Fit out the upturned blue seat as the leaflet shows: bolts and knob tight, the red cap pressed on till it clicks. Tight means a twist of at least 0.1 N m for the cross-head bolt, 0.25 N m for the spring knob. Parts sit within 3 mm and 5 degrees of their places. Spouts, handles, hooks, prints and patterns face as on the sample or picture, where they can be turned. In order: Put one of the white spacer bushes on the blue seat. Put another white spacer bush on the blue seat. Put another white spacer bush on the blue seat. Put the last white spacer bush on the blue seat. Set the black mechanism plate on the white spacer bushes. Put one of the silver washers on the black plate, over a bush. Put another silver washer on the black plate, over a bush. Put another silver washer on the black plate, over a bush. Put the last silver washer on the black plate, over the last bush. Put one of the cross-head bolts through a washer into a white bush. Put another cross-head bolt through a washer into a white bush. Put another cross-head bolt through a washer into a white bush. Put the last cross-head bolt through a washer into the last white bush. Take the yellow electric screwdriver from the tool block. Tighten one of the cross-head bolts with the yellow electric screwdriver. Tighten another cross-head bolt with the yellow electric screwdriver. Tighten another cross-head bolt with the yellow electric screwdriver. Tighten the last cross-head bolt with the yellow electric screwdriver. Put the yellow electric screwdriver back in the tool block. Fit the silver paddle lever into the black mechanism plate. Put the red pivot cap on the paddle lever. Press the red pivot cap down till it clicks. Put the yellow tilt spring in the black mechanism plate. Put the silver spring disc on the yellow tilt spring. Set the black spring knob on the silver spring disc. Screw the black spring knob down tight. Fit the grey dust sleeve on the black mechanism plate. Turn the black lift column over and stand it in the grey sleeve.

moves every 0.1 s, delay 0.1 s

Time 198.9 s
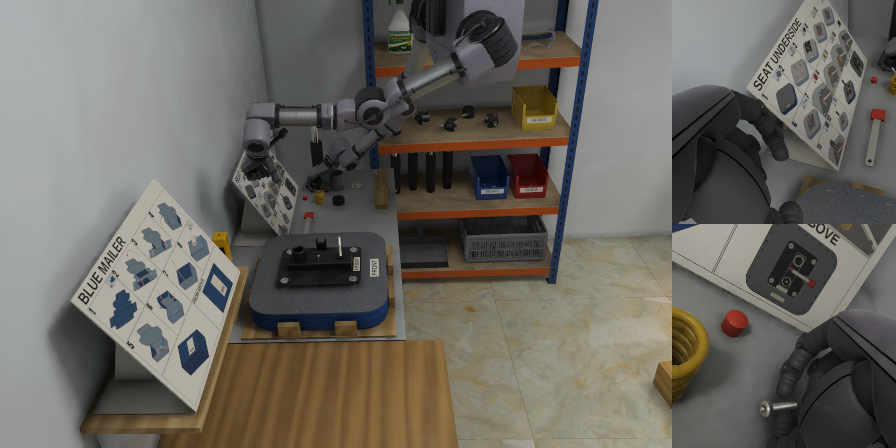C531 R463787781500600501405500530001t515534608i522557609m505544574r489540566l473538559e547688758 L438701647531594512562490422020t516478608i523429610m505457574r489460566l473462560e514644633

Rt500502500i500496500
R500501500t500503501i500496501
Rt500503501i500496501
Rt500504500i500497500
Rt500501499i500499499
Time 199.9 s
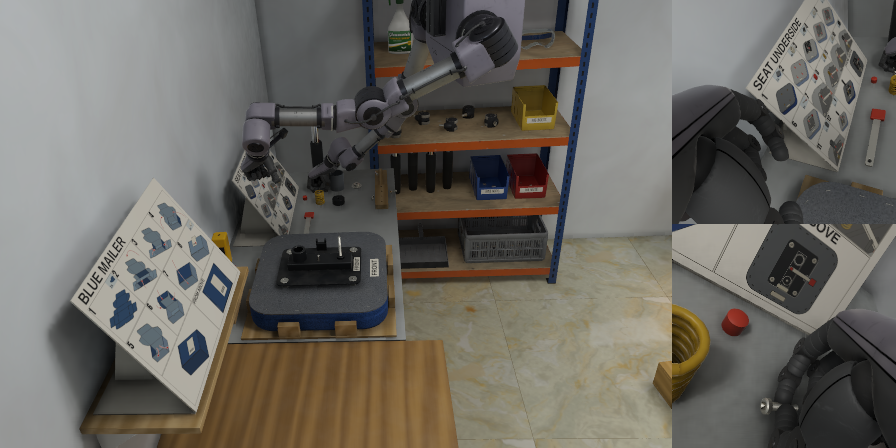C531 R463787781500600500405500530000t515538607i521551608m505544571r489540563l473538557e547688757 L438701647531594512562490422020t516478608i523429610m505457574r489460566l473462560e514645633

Rm500500497l500500498
R500499501m500500497r500500497l500500498
R500494501
R499488500i499495498m500500497r500501497l500501498
R498481499t501503500i500496499m500500497
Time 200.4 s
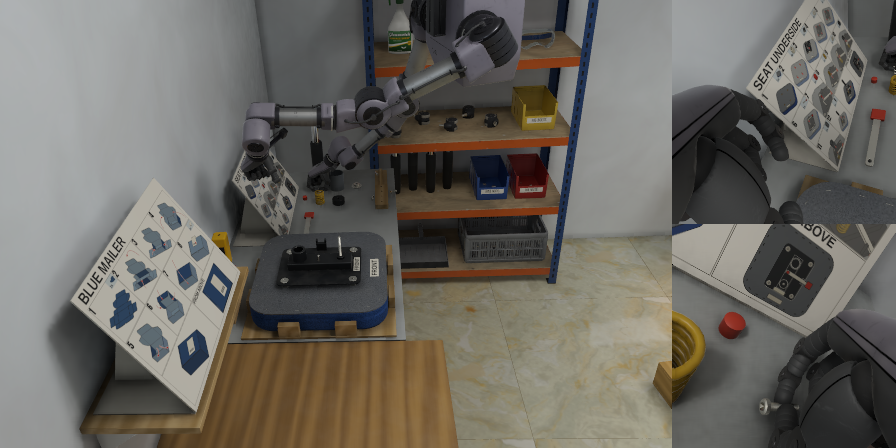C531 R463785781500600501405500530000t515539607i521551608m505544567r489540559l473538554e548688758 L438701647531594512562490422020t516478608i523429610m505457574r489460566l473462560e514645633

R495473496
R488468490499499500500t501502499i500497498m500501501r500501501l500501500
R482465482498498500500
R482463473496497499500
R487464468494496499500
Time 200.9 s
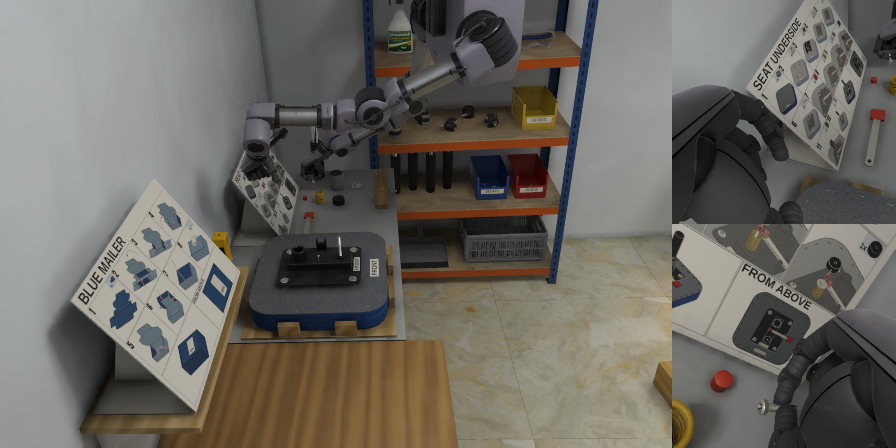C531 R457769775500600499404500528000t515538607i521551609m505545566r488542558l472539553e555689762 L438701647531594512562490422020t516478608i523429610m505457574r489460566l473462560e514644633

R490463465493496499500
R490463465493496499500
R489463465493496499500
R489462464493495499500t502503499m500499501r500500501l500500501
R490463466493495498500
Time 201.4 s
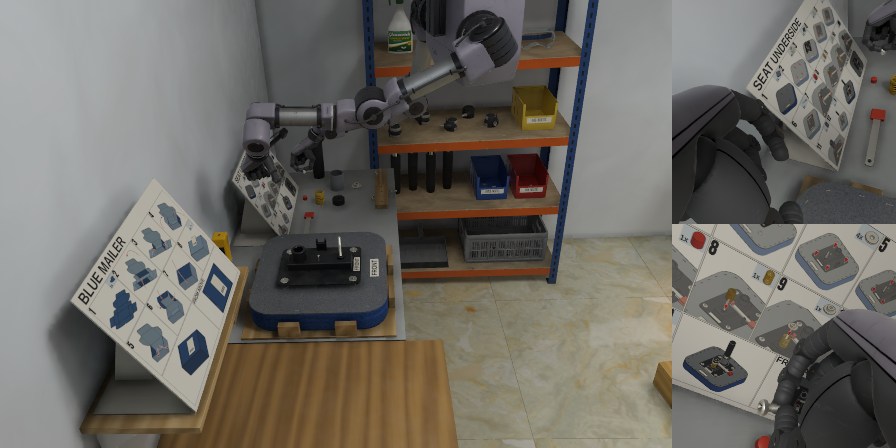C531 R452751758502599488402504521000t515538607i521551609m505545566r488542558l472539553e555689759 L438701647531594512562490422020t516478608i523429610m505457574r489460566l473462560e514644633

R490463466493496498500
R489462465493496499500
R490464466493495499500
R490464465492495499500
R489466464492496499500
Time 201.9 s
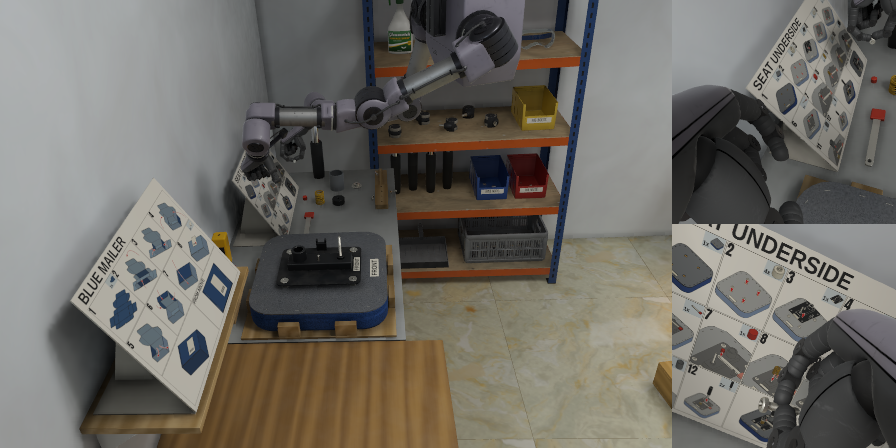C531 R445729737505597475401508511000t516538607i521551609m505544567r488542559l472539554e549689753 L438701647531594512562490422020t516478608i523429610m505457574r489460566l473462560e514644633

R489477463493496498500
R489487463493495498500
R491495468493496499500
R494499476495497499500
R497501487497498500500
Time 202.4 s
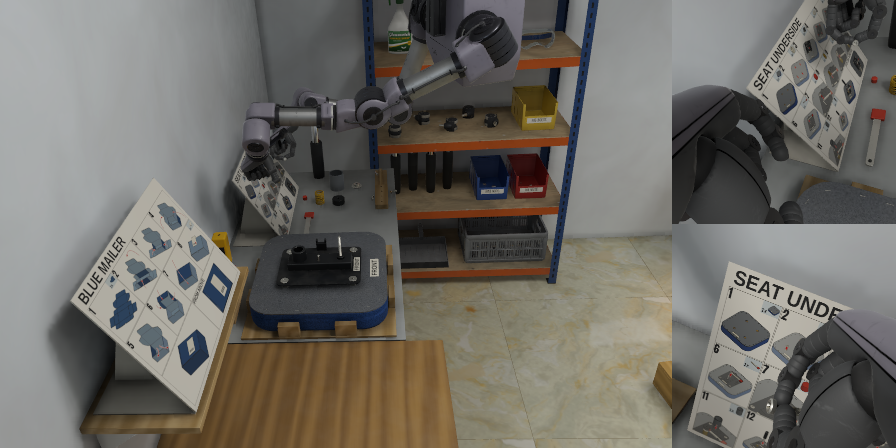C531 R440720719509592463401511503000t516538607i521551609m505544567r488542559l472539554e540688742 L438701647531594512562490422020t516478608i523429610m505457574r489460566l473462560e514645633

hold
R500500500
hold
hold
hold
B500501498
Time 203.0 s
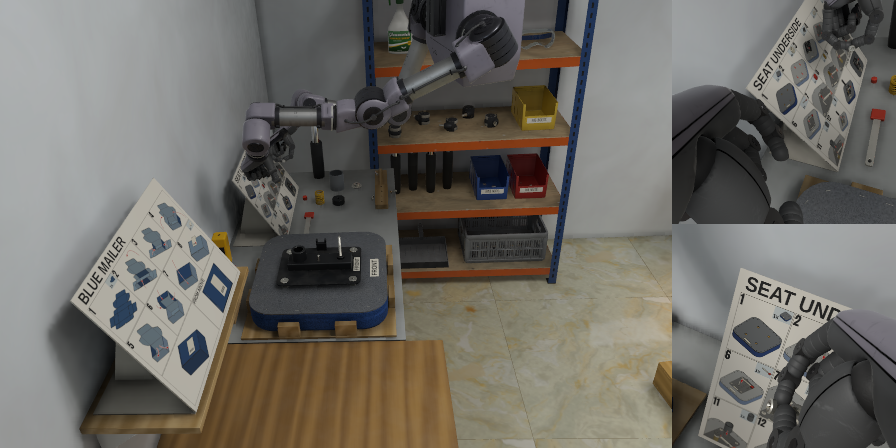C531 R439720716510592462401511501000t516538607i521551609m505544567r488542559l472539554e539688740 L438701647531594512562490422020t516478608i523429610m505457574r489460566l473462560e514645633

B500503490
B499505478
B498508466
R500500501 B498510456
Rt500503500i500496498 B498512447
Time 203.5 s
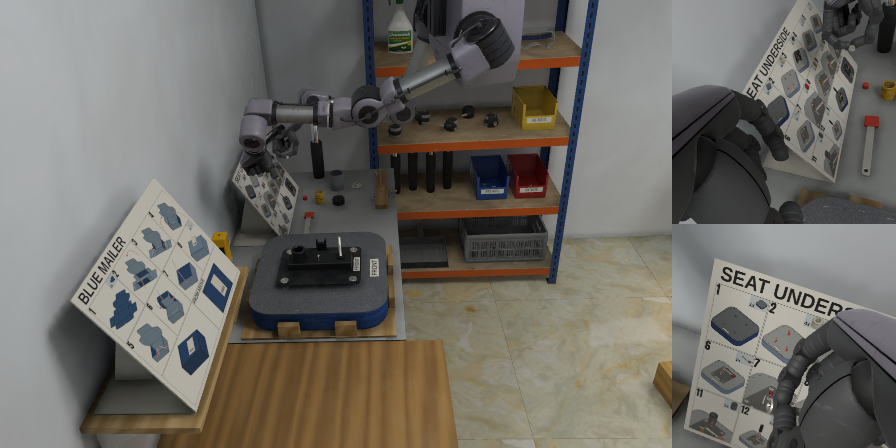C531 R443720725507592461401511509000t516538607i521551609m505544567r488542559l472539554e543688741 L436701657532594510556490418020t516478608i523429610m505457574r489460566l473462560e512644636

B498514438
B498516430
B498517427
B498518422
B498519421
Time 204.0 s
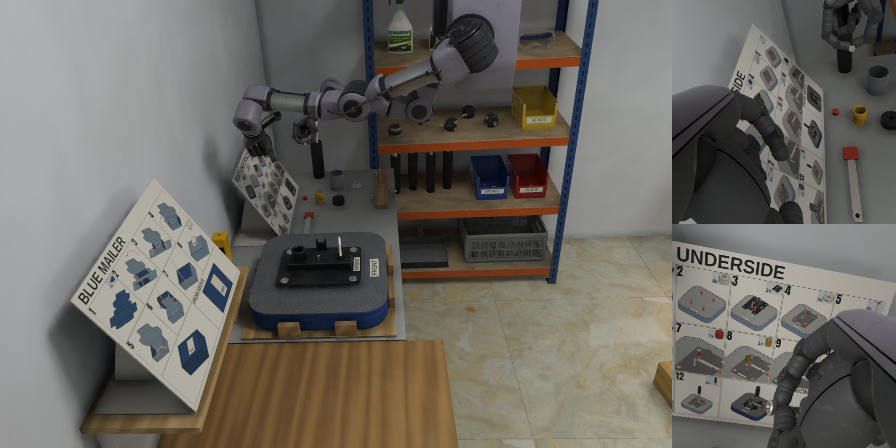C531 R459720752497592460406511533000t515538608i521551610m505544567r488542559l472539554e559688743 L436701687533594501534489407020t516478608i523429610m505457574r489460566l473462560e504644648

B498519420
Rt501504498i500495496 B498518422
Rt501505498i500494496m500501499r500500499l500500499 B498517426
Rt501506497m500501498r500500498l500500498 B498515433
B498514440
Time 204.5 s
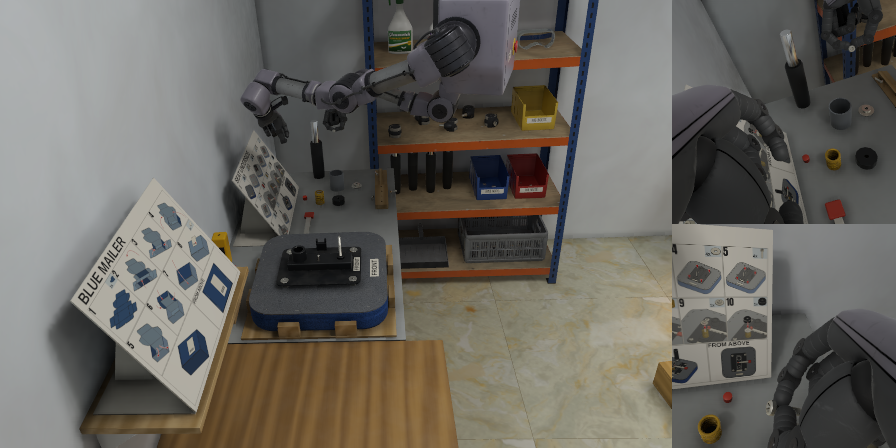C531 R483720776487592463418511556000t515538608i521551610m505544567r488542559l472539554e579688740 L444701719532594493508489401020t516478608i523429610m505457574r489460566l473462560e499644664

Ri499493495m500500497r500501498l500501498 B498512448
B499510456
B499507468
B499505478
B499502489
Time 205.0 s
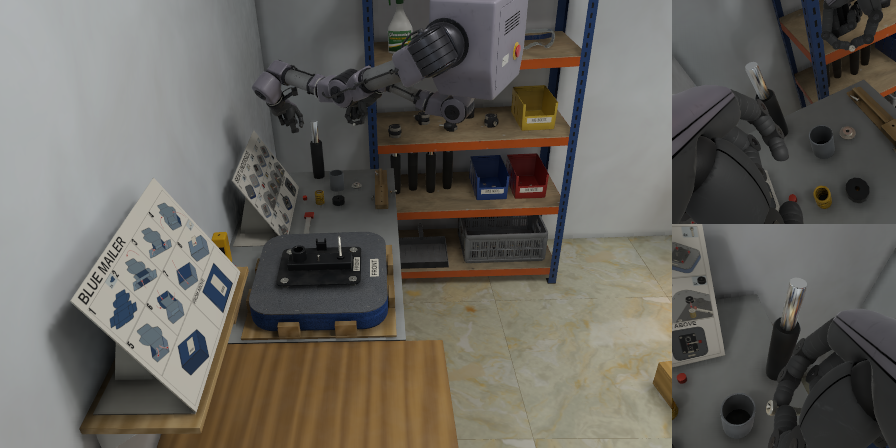C531 R504720788480592466430511571000t515538608i521551610m505545563r488543556l472540551e591688735 L454701740530594487490489401020t516478608i523429610m505457574r489460566l473462560e499644676

hold
hold
hold
hold
hold
R495500497499499501500 L499503502503498500500
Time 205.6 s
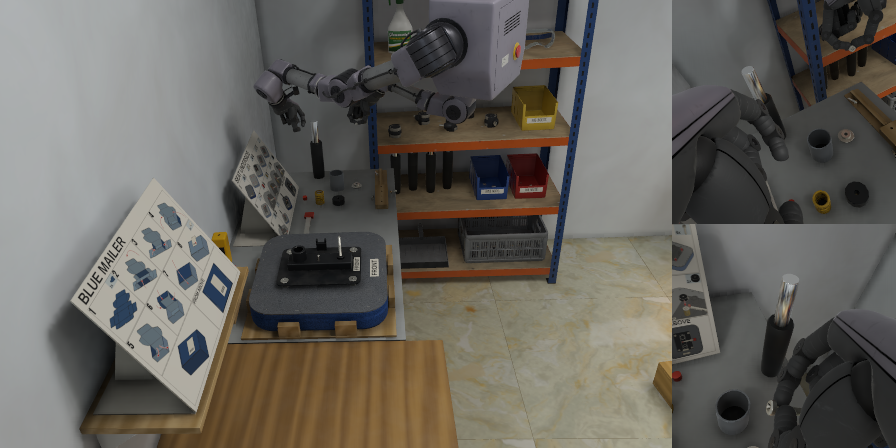C531 R505720789480592466431511571000t515538608i521551610m505545563r488543556l472540551e592688734 L455701741530594487489490401020t516478608i523429610m505457574r489460566l473462560e499645677

R489500494498499501500 L497506505507495499500
R481500490497498502500 L496508506510493499500
R474501486496497503500 L494508508513491499500
R467501481494495504500 L494509508514490499500
R461501478493495505500 L493509507515489499500
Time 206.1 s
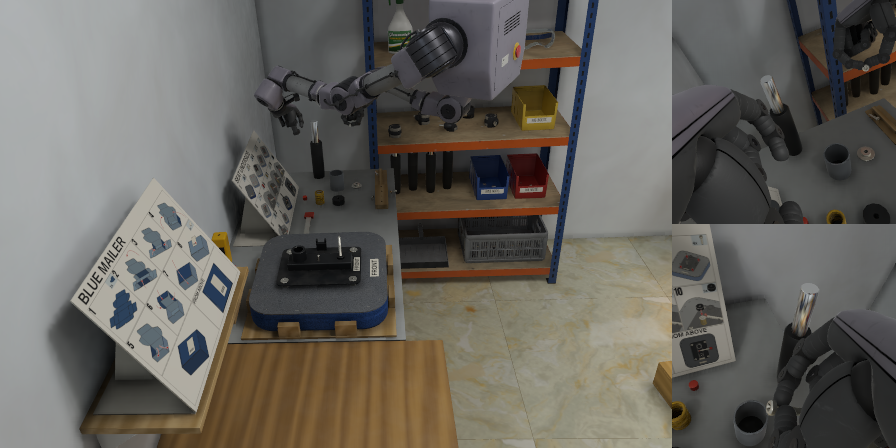C531 R499720786478590463429512569000t515538608i521551610m505545563r488543556l472540551e586686733 L454704744532595500496501400020t516478608i523429610m505457574r489460566l473462560e500651673

R456500477493494506500 L492507505515489499500
R454500475492494506500 L493505503516488499500
R453500474492494506500 L492503501515488499500
R454501474493494506500 L492502499515488498500
R454501475493495506500 L491500497515487498500
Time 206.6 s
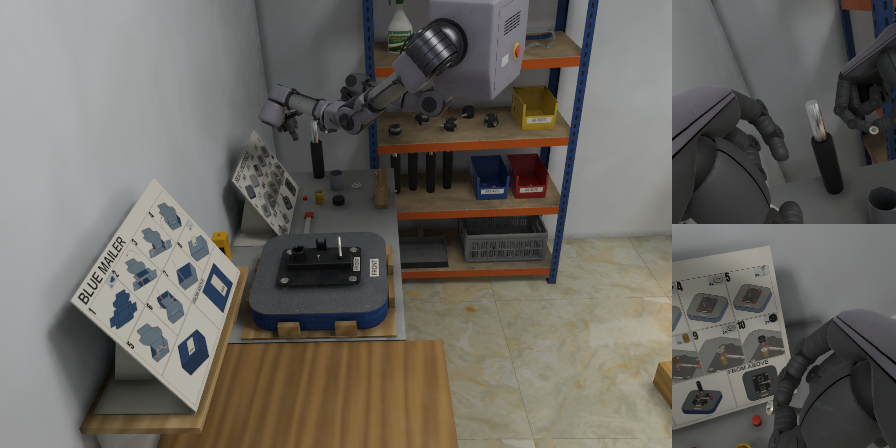C531 R474720772474581447420513558000t515538608i521551610m505545563r488543556l472540551e569679732 L450707748531589535519530407020t516478608i523429610m505457574r489460566l473462560e504663665

R458500477493495506500 L492499495515487498500
R465500481494496505500 L493498493514488498500
R471500485495497504500 L494499493513489498500
R478501489496497503500 L497508502509492498500
R486501493 L503517513504496499500
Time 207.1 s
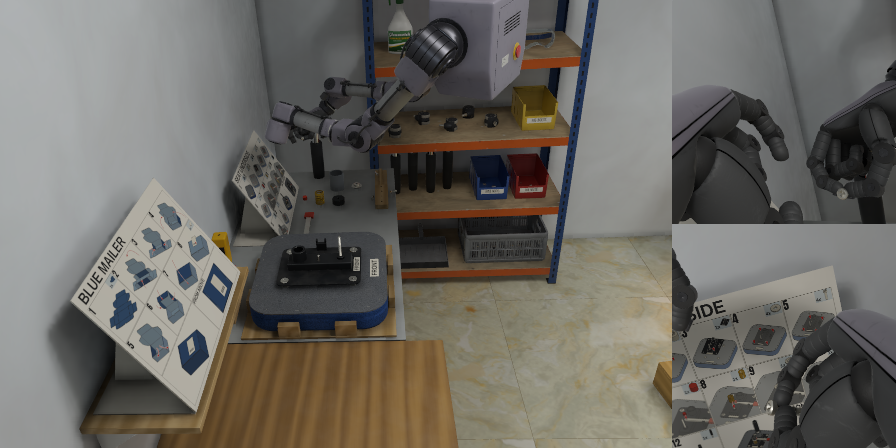C531 R454720761472572436414511550000t515538608i521551610m505545563r488543556l472540551e553665736 L445706747524576560539549422020t516478608i523429610m505457574r489460566l473462560e510673655

R494500498 L504516517
R498500499500500500500 L504512512
L502507505500500500500
hold
hold
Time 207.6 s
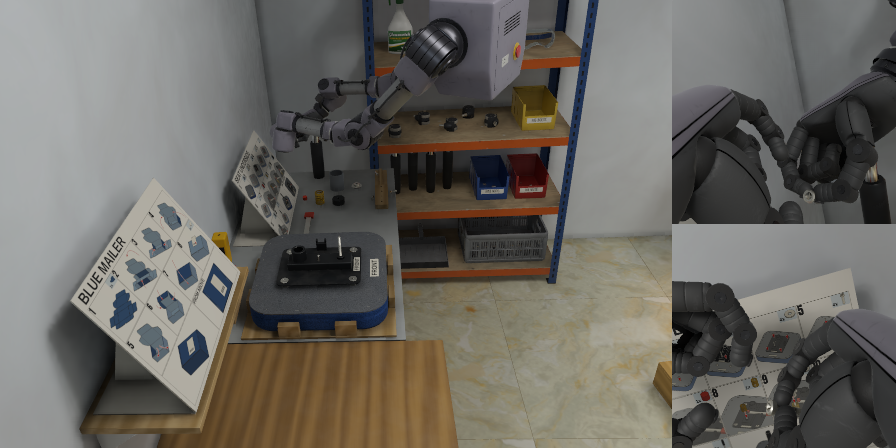C531 R449720758473569433413511547000t515538608i521551610m505545563r488543556l472540551e549660738 L447713752522572566544553428020t516478608i523429610m505457574r489460566l473462560e509671658

hold
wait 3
L501500500501498502500
L501501500502497503500
L503502501502495504500
L502502502502494505500
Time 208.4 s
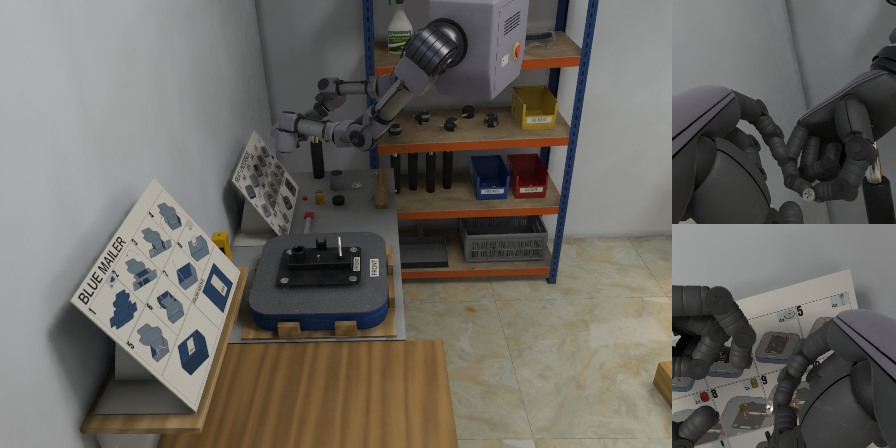C531 R449720758473570434413511547000t515538608i521551610m505545563r488543556l472540551e549660738 L447713752518572567544555429020t516478608i523429610m505457574r489460566l473462560e511672658

L503502502503494506500
L503502501503494506500
L503502500503494505500
L504503501503494505500
L503502502502495506500
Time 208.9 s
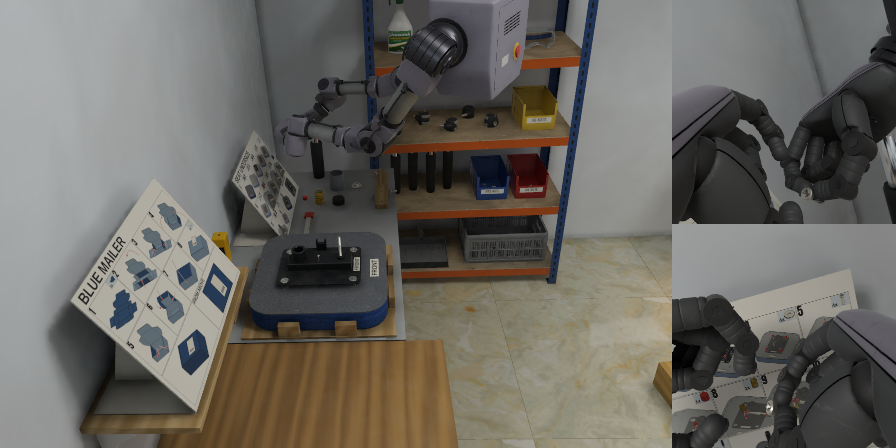C531 R449720758473570434413511547000t515538608i521551610m505545563r488543556l472540551e549660738 L448714753504569572546563437020t516478608i523429610m505457574r489460566l473462560e518677656

L503502502502494506500
L503502501503494506500
L503503501503494505500
L502504503502495505500
L501505505502496504500
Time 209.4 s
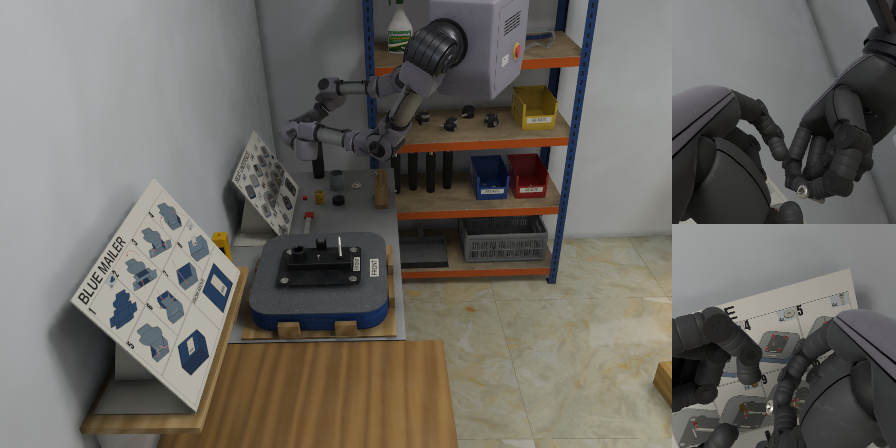C531 R449720758473570434413511547000t515538608i521551610m505545563r488543556l472540551e549660738 L449715754490566575545570444020t516478608i523429610m505457574r489460566l473462560e525680656

L499505505501497503500
L499504504
L499502503
hold
hold
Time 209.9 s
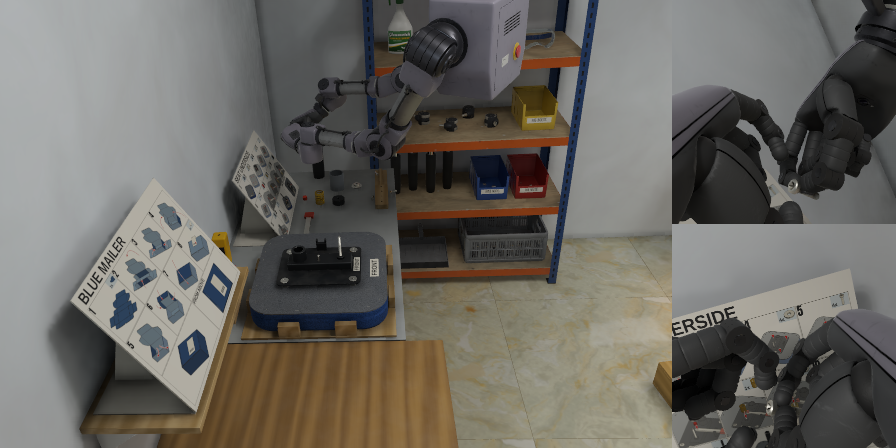C531 R449720758473570434413511548000t515538608i521551610m505545563r488543556l472540551e549660738 L449717756483563575544573448020t516478608i523429610m505457574r489460566l473462560e524679657

hold
hold
hold
L501500500
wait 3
Lt500498500i500502500
Lt500495500i500505500
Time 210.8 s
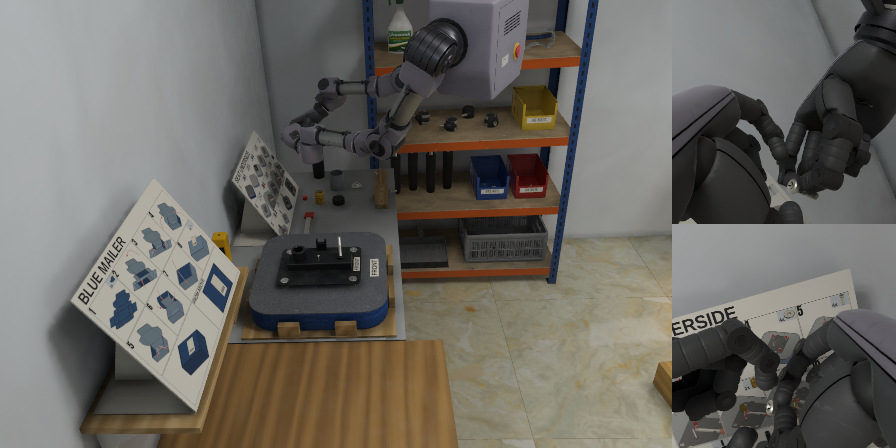C531 R449720758473570434413511547000t515538608i521551610m505545563r488543556l472540551e549660738 L449717756483563575544573448020t516478608i523429610m505457574r489460566l473462560e524679657

hold
Li500505500
Li500505500
Lt500499500i500505500
Rt502506498r500500499 Lt500498500i500505500
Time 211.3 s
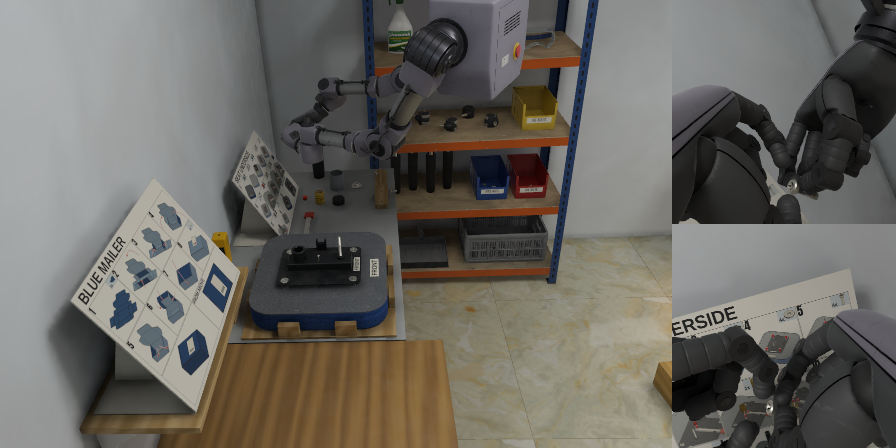C531 R449720758473570434413511547000t515538608i521551610m505545563r488543556l472540551e549660738 L449717756483563575544573448011t516473608i522437610m505457574r489460566l473462560e524679657

Lt500497500i500505500
Lt500496500i500505500
Lt500496500i500505500
Lt500496500i500505500
Lt500496500i500505500
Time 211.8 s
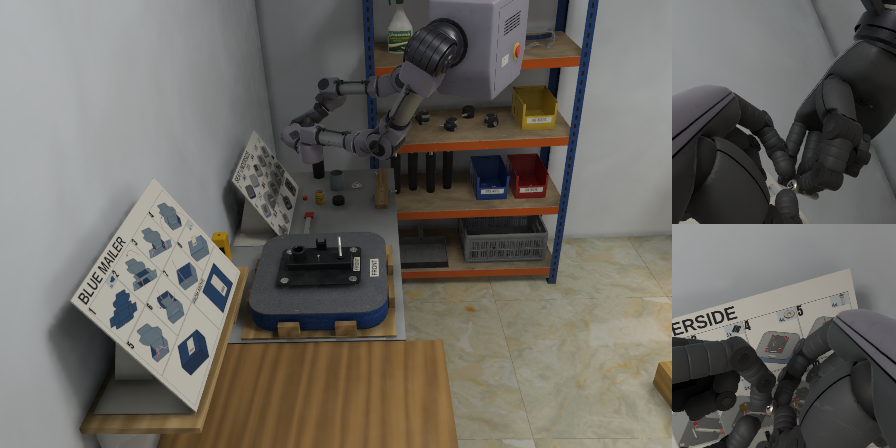C531 R449720758473570434413511547000t515538608i521551610m505545563r488543556l472540551e549660738 L449717756483563575544573448003t516469608i522444610m505457574r489460566l473462560e524679657

Lt500496500i500505500
Lt500496500
Lt500496500
Lt500495500
Lt500495500
Lt500495499
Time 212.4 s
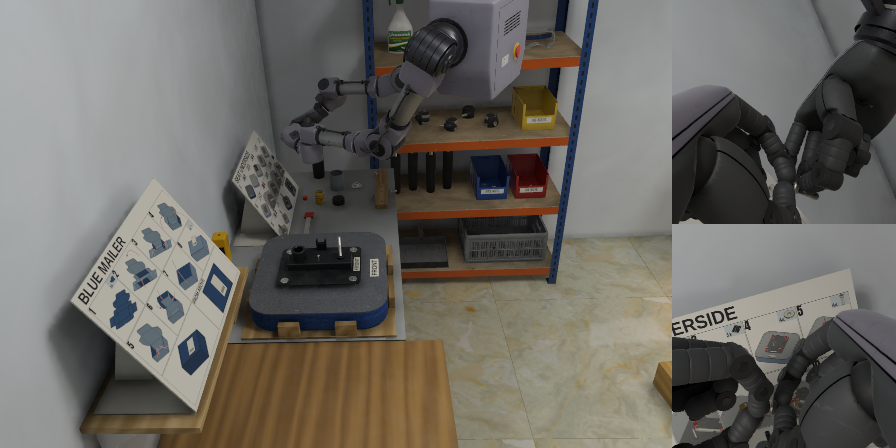C531 R449720758473570434413511547000t515538608i521551610m505545563r488543556l472540551e549660738 L449717756483563575544573448000t516462609i521450610m505457574r489460566l473462560e524679657

Lt500498498i500503498m500500499r500500499l500500499
Lt501498498m500500497r500500497l500500498
Ll500500497
Lm500500497r500500497
Lt500498499m500500497r500499498l500500498
Lr500499498l500499498
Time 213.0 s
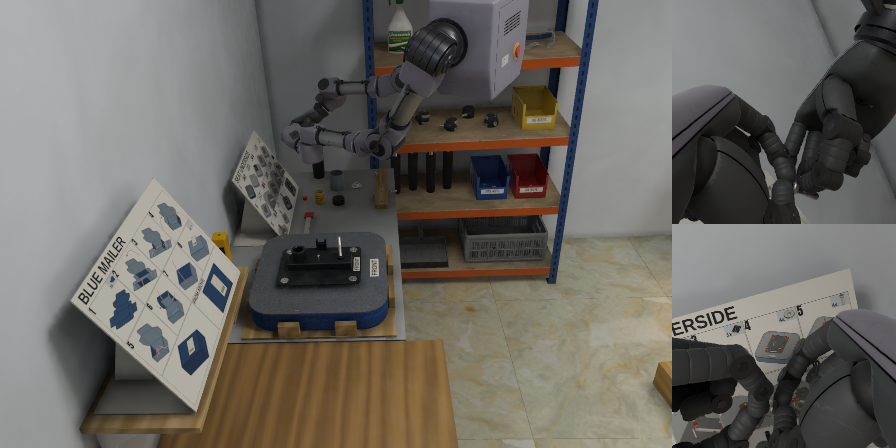C531 R449720758473570434413511547000t515538608i521551610m505545563r488543556l472540551e549660738 L449717756483563575544573448000t516460608i521450610m505457571r489460563l473462557e524679657

Lm500500498r500499498
hold
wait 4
L501498497t500500499i500500499
L502495494t500505500i500494500m500500502r500501502l500501502
R501499500499500500500 L502495495500503501500t500511500i501486500m500500505r500501505l500501504
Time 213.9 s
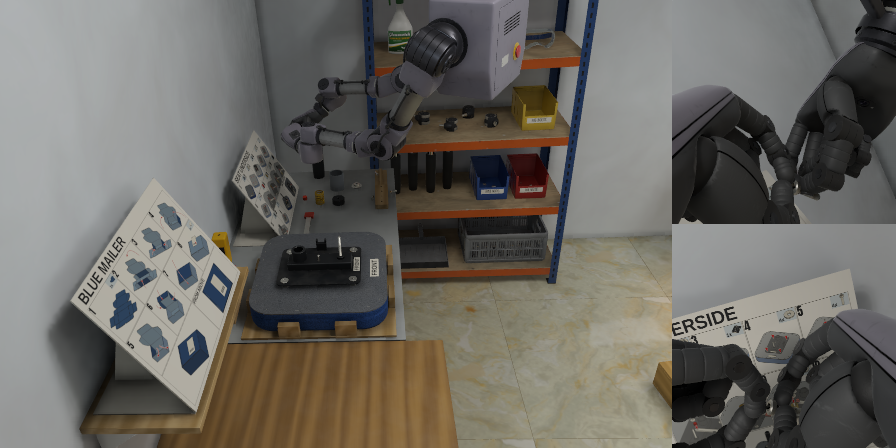C531 R448720759473570434413511547000t515538608i521551610m505545563r488543556l472540551e549660738 L449717756483563575544573448000t515460608i521450610m505457568r488459561l473461555e525680657

R502499501498500500500 L502496498499506502500t500512501i501486500m500500506r500501505l500501504
R503498502497500499500 L502496500497510503500t500508500
R506498502497499498500 L503496503496514505500
R506497501496499498500 L503496505495516506500
R506497501495500499500 L503496504495517506500
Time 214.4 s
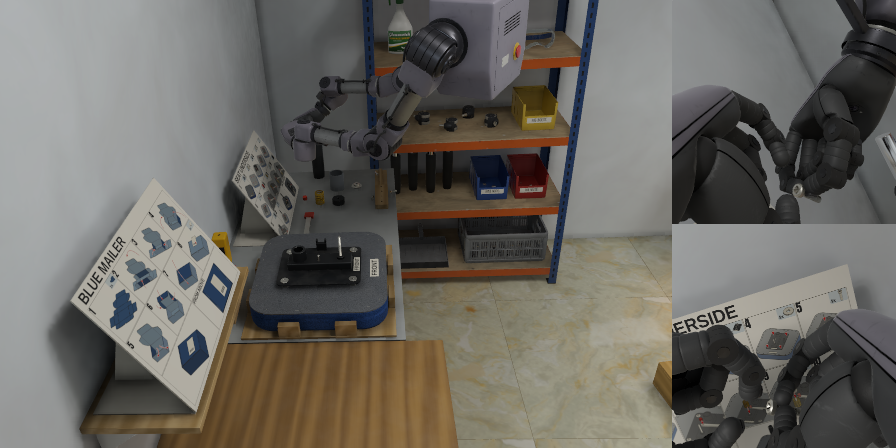C531 R450719759474567431413514547000t515538608i521551610m505545563r488543556l472540551e550661739 L451715755490565575532573440012t515472608i523435609m505457574r489460566l473463559e522679656

R506497501495500499500 L504497504495516506500
R506498501496500498500 L504497504495515505500
R504497502497499499500 L503497504496513504500
R503498502497499499500 L501498503497510503500
L501499501498505502500
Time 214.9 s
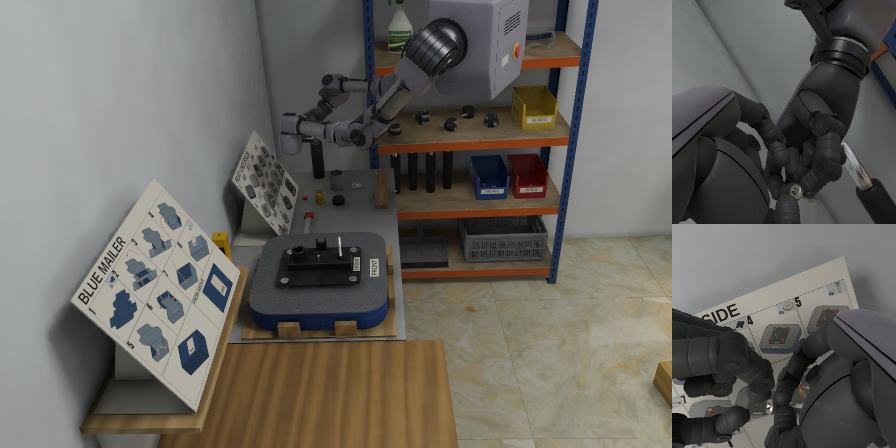C531 R453718759476562425413519545000t515538608i521551610m505545563r488543556l472540551e552662741 L453713757505572570505570428012t515473608i523435609m505457575r489460566l473463559e511671659

R501500500
hold
hold
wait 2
Rt503505498i500492494 L500502502
L500504504
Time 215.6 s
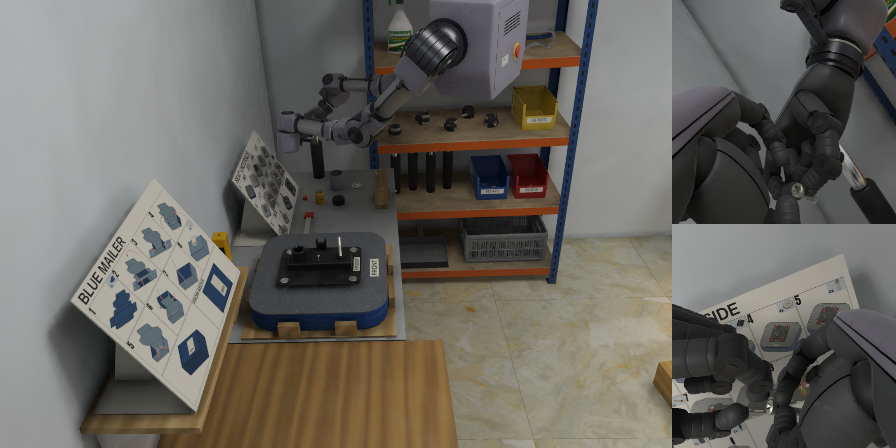C531 R454718759476561425413521544000t515538608i521551610m505545563r488543556l472540551e552662741 L453713757505572569502569427012t515473608i523435609m505457575r489460566l473463559e509670660

L500505504
L500504503
L500503503
L500502503
hold
